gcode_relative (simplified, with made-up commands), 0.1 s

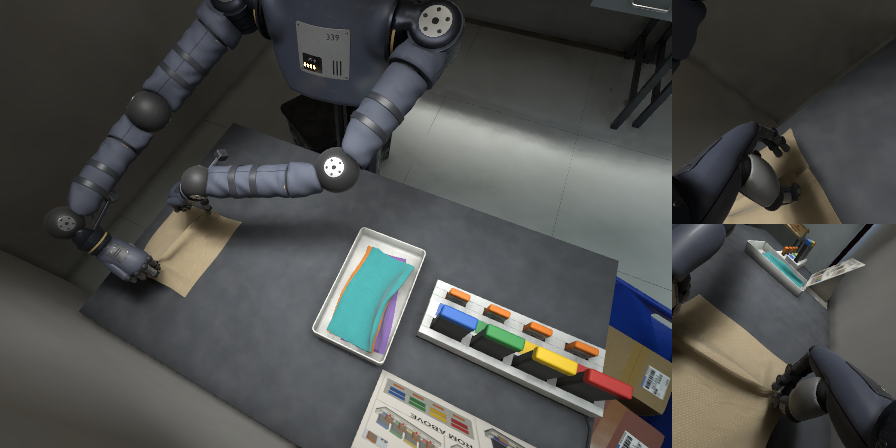R 635 -298 55, 0 1 -100, 9 100 1, 0, tips 17 35 124, 24 50 126, 6 49 124, -10 43 56, -22 41 51. L 431 -283 60, 1 -1 -100, 9 100 -1, 46, tips 15 -16 124, 23 -77 125, 6 -77 125, -10 -40 66, -21 -39 59. Base. Camera 763 309 891, -43 -22 -88, -36 93 -6

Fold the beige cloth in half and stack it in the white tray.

T1 G91 G1 X-0.1 Y0.1 Z9.6
T2 G91 G1 X-0.2 Y0.0 Z9.5 A0.0 B0.0 C0.0 S46.2
